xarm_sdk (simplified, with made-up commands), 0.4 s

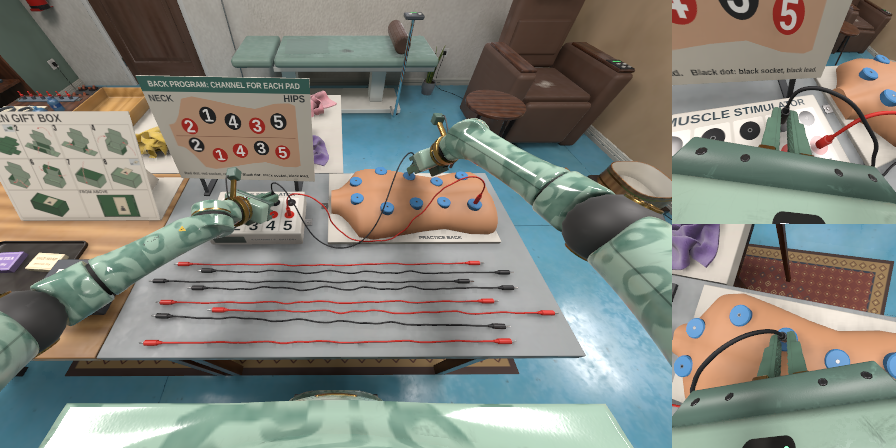R 703 -229 112, 51 25 -82, 44 -90 0, 10. L 612 182 86, 79 -36 -50, -42 -91 -1, 10. Base. Head 0 53. Camera 130 0 593, 61 0 -79, 0 -100 0
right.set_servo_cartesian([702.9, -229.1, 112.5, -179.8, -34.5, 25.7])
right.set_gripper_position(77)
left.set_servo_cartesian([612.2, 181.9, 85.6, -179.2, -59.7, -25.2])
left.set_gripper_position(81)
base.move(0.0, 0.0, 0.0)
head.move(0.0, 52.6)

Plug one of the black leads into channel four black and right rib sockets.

right.set_servo_cartesian([703.1, -229.1, 102.9, -179.8, -34.5, 25.7])
right.set_gripper_position(2)
left.set_servo_cartesian([612.5, 182.0, 77.1, -179.4, -59.4, -25.1])
left.set_gripper_position(0)
